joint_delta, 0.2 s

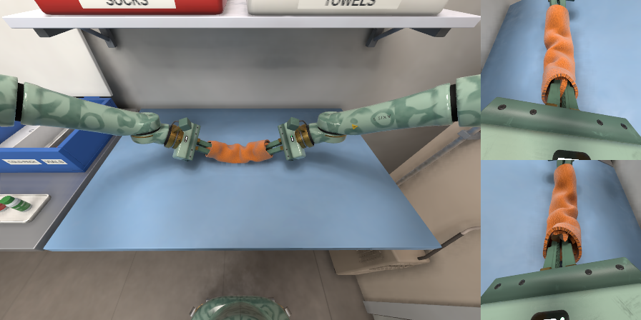R joints 123 33 -141 94 -157 -29 -135, 575 -79 836, 14 79 -59, 88 18 44, 6. L joints 124 33 -142 96 -155 -27 -138, 574 86 836, 15 -79 -60, -88 17 -45, 7. Torso joints 202. Base. Head 0 50. Camera 206 0 1230, 64 0 -77, 0 -100 0

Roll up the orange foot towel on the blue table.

R502500498501499500501499 L505497496502499503503501
